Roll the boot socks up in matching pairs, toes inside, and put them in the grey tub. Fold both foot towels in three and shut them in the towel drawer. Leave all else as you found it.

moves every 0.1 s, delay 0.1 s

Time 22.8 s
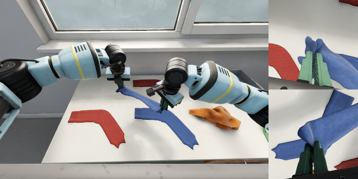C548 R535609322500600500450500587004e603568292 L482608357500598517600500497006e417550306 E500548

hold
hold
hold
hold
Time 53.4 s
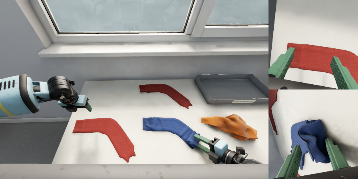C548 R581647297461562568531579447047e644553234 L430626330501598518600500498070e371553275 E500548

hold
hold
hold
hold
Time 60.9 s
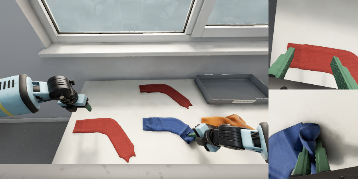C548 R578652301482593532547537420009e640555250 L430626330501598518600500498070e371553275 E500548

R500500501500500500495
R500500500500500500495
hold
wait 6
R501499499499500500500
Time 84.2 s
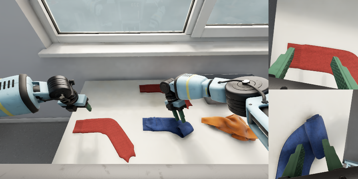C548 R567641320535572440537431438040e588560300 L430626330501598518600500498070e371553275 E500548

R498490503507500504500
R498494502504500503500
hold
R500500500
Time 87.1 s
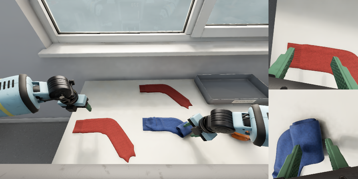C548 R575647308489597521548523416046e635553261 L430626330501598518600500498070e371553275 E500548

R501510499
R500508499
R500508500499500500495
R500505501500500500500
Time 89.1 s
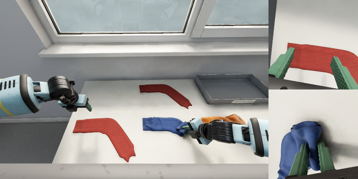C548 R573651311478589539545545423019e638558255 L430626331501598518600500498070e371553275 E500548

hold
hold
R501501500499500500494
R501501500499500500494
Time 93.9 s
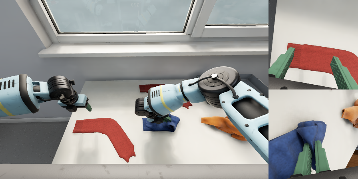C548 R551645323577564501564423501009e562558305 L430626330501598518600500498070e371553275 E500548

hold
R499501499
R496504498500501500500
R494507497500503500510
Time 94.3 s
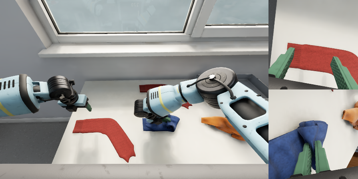C548 R550646322577564501564423500009e562558305 L430626330501598518600500498070e371553275 E500548

R496504497500502500504
R500500499500501500500
R502498500500500500505
R503498500500500500510
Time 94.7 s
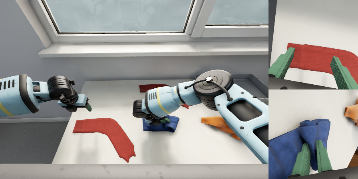C548 R550647322577564499564423499014e561560305 L430626330501598518600500498070e371553275 E500548

R502498500
R502498501500500500505
R502498500
R501498500e499495501
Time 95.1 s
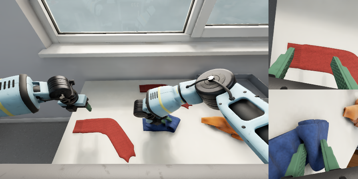C548 R551646322577564499564423499028e562559305 L430626330501598518600500498070e371553275 E500548

R497498500
R492498500
R490498500
R490499500
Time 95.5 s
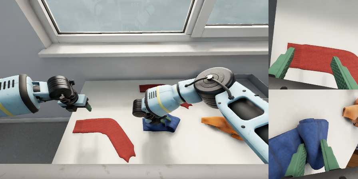C548 R548645322577564499564423499028e560558305 L430626330501598518600500498070e371553275 E500548

R490499500
R490498500500500501504
R493495500500500504500
R496492500500500507506
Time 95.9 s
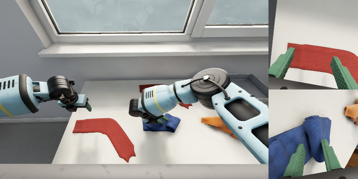C548 R544644322575566499566425499032e559557305 L430626330501598518600500498070e371553275 E500548

R497490500500500509500
R497489500500500510504
R497490500500500509500
R497491501500500508500
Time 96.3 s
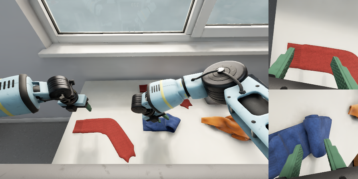C548 R543639322565576500576435499042e566551306 L430626330501598518600500498070e371553275 E500548

R498494500499501505500
R499497500
R500500500500500501500
hold
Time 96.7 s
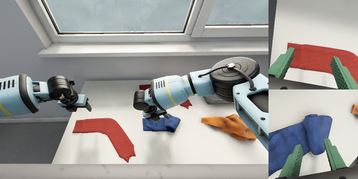C548 R542638322561579499579439499042e569550306 L430626330501598518600500498070e371553275 E500548

hold
R504498500500500504503
R509496499500500509500e525488498
R511495498500500512500
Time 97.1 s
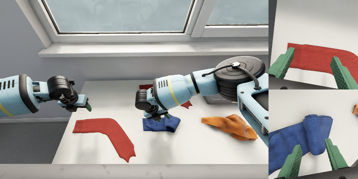C548 R543637322558582499582442499045e571549305 L430626330501598518600500498070e371553275 E500548

R511496498500500512500
R510495498500500512500
R510495498500500512504
R510495498500500512500
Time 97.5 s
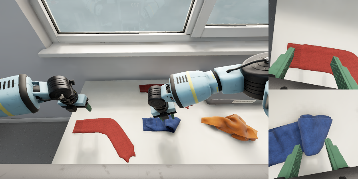C548 R549635321540592500592460499049e589544302 L430626330501598518600500498070e371553275 E500548

R511495498500501512500
R511495499500501512500
R510496499500500512500
R509500499500500513500
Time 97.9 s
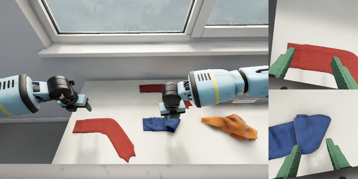C548 R553633320523597500597477498049e603542295 L430626330501598518600500498070e371553275 E500548

R509505500500500513500
R509507500500500513500
R508507500500500513500e523504482
R508507500500500513500
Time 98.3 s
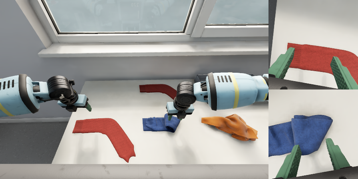C548 R557635320503600500600497498049e615544287 L430626330501598518600500498070e371553275 E500548

R508507500500500513500
R509508499500500513500
R508506500500500513500
R508506500500500513500
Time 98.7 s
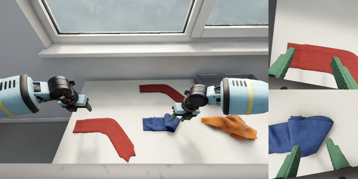C548 R560639320484599500599516499049e623548279 L430626330501598518600500498070e371553275 E500548

R508507500500500512500
R505508500
R502510500
R500511500500500499500
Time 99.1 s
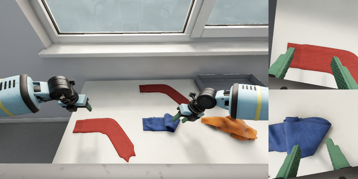C548 R562642320473596500596527499049e627551275 L430626331501598518600500498070e371553275 E500548

R500512500500500498500
R501511500
R501511500500500498500
R500511500
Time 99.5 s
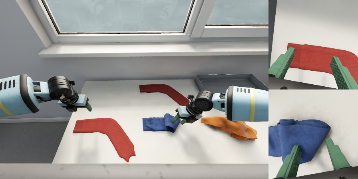C548 R563647320476597500597524499049e625553276 L430626331501598518600500498070e371553275 E500548

R500510500500500498500e495501506
R500510500
R499509501500500499497
R499506500500500500497
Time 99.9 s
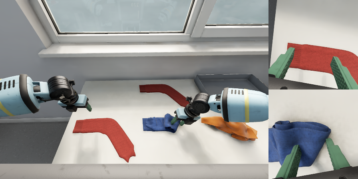C548 R563651320478597500597522499049e624554278 L430626330501598518600500498070e371553275 E500548

R499502500500500502490
R498502499500500503500
R498501500500501503497
R497501500500500503500
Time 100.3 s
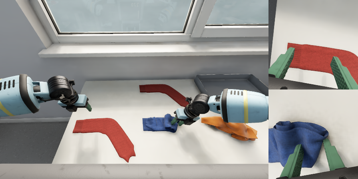C548 R562651320474597501597526499036e624555278 L430626330501598518600500498070e371553275 E500548

R497501500500500503495
R497501499500500504500
R497501500500500504495
R497501500500500505500
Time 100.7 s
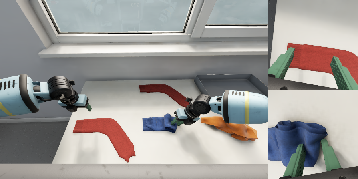C548 R561651320469595501595531499027e625556276 L430626330501598518600500498070e371553275 E500548

R497501500500500506495
R498501499500500507500
R497500500500500507495
R497500500500500509500
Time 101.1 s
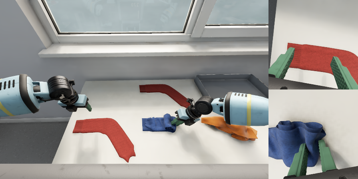C548 R559651320460592501592540499017e626558274 L430626330501598518600500498070e371553275 E500548

R498500501500500509500
R499500500500500506500
hold
hold
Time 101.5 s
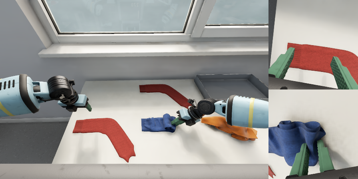C548 R559651320452588501588548499017e628560271 L430626330501598518600500498070e371553275 E500548

R499501500500500500491
hold
hold
hold
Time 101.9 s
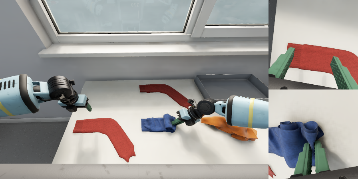C548 R559651320452588501588548499008e628560271 L430626330501598518600500498070e371553275 E500548

hold
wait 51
R498496500500500497500
R495491500500500493500
R494489500499500491500e494485512
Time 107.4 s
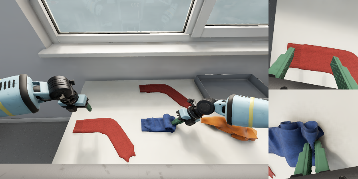C548 R558650320455589501589545499008e627560272 L430626330501598518600500498070e371553275 E500548

R495490500499500491495e493485513
R495489500500500492500
R494489500500500491500
R494491500500500488500
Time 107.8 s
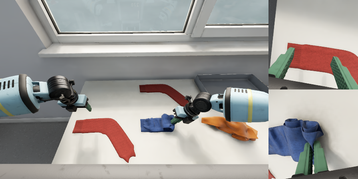C548 R556644320468595501595532498005e624552278 L430626330501598518600500498070e371553275 E500548

R493492500500500486500
R492492500500500485500
R492493500500500485500
R492493500500500485500
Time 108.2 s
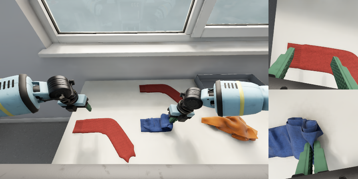C548 R552641320489599501599511498005e616548286 L430626330501598518600500498070e371553275 E500548

R492492500500500485500e472488521
R492491500500499485500
R492492500500499484500
R491496499499500483500
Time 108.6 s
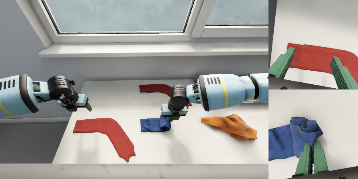C548 R549638320512599500599488499005e604544295 L430626330500598518600500498070e371553275 E500548

R490498500499500482500
R489499500500500481500
R489499499500500481500
R488498499500500481500
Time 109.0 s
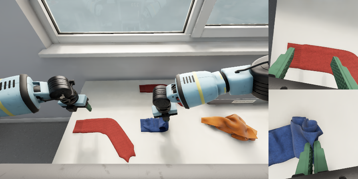C548 R545637320535594500594465499005e590544301 L430626330500598518600500498070e371553275 E500548

R488498500500500482500e453504510
R489501500500500485500e458506506
R490504500500500488500e465509503
R490505499500500489500
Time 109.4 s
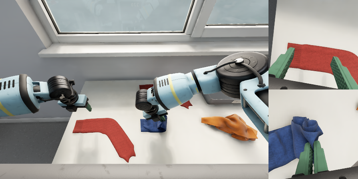C548 R539637320559581499581441498005e567547306 L430626330501598518600500498070e371553275 E500548

R490507498500500489500
R489505500500499489500
R489506500500499490500
R490508500500500492500
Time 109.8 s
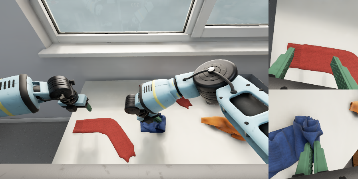C548 R535639320570572499572430499005e557552306 L430626330500598518600500498070e371553275 E500548

R491510499500500494500
R491510499500500495500
R492509499501500496500
R495506499
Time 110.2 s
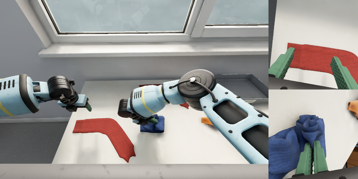C548 R531644319576565499565424499005e546560303 L430626330500598518600500498070e371553275 E500548

R498503500500500499500
hold
R500500500
hold
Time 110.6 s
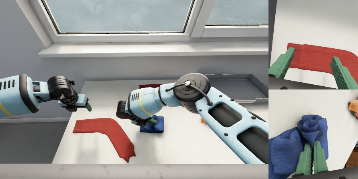C548 R530644319577564499564423499005e545561303 L430626330501598518600500498070e371553275 E500548

hold
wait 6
R494502500
R490503499499500501510
R492502499499499501505
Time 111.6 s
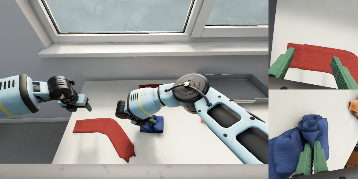C548 R528645319576564498564423499014e543562302 L430626330501598518600500498070e371553275 E500548

R498499500
R502498500500500500504
R503498500500500500511
R502498500
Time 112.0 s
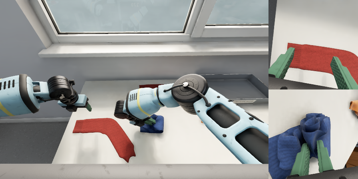C548 R528644319576565499565424500021e544561302 L430626330501598518600500498070e371553275 E500548

R502498500501500500505
R502497500
hold
R498498500
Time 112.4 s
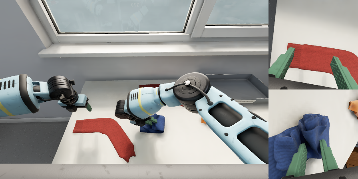C548 R529643319576565499565424499026e545560303 L430626330501598518600500498070e371553275 E500548

R494498500
R491498500
R491499500
R492499500
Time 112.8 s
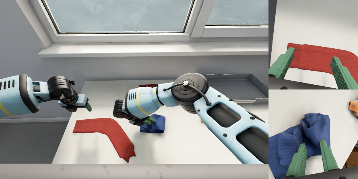C548 R526643319576565499565424499026e543560302 L430626330501598518600500498070e371553275 E500548

R492498500500500500505
R493495500500500504500e500492502
R496492500500500508509e510485506
R498489501500500509500
